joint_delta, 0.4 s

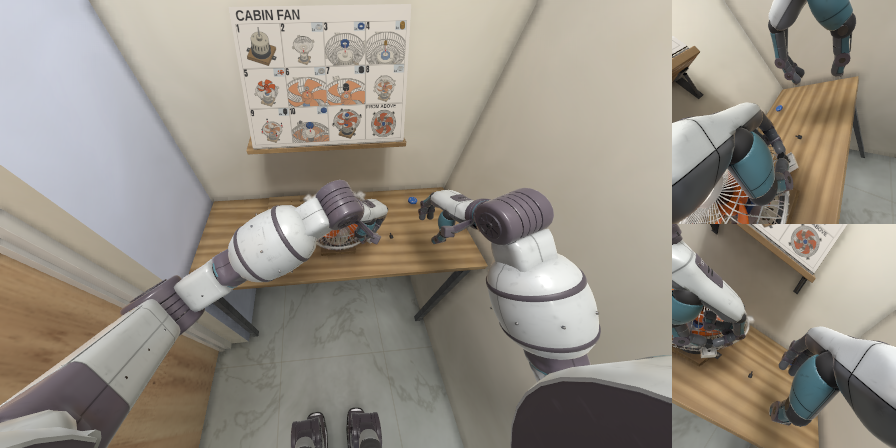R joints 10 31 7 140 26 -90 17, 510 -314 229, 12 -1 -99, 99 1 12, 58, tips 22 19 153, 34 97 155, 9 97 155. L joints 53 21 -61 117 30 -78 27, 543 -149 167, 3 -4 -100, -70 71 -5, 0, tips 24 -43 133, 27 -72 135, 9 -55 79. Torso joints 540. Base. Head -5 51. Camera 141 -7 732, 62 -6 -78, -9 -100 0

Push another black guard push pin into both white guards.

R500500500501499499500500t500500500i500500500m500501500 L496496495490489503501499t501490495i502511494m500500500 B500500500 E500500
